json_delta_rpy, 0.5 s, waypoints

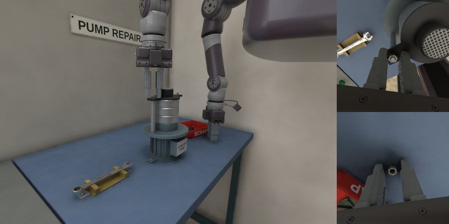R 311 -220 14, 0 0 -100, -67 74 0, 26. L 386 73 213, -1 0 -100, -65 -76 0, 20. Base. Camera 56 447 276, 58 -79 -23, -80 -60 3

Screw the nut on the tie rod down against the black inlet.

{"right": {"position": {"x": 0.1, "y": -0.3, "z": 0.0}, "rotation": {"roll": -0.1, "pitch": -0.2, "yaw": -0.6}}, "left": {"position": {"x": -0.4, "y": 0.2, "z": 0.7}, "rotation": {"roll": -0.3, "pitch": 0.0, "yaw": -25.4}, "grip": 0.00}, "base": {"forward": -0.3, "left": 0.1, "turn_left": 0.0}}
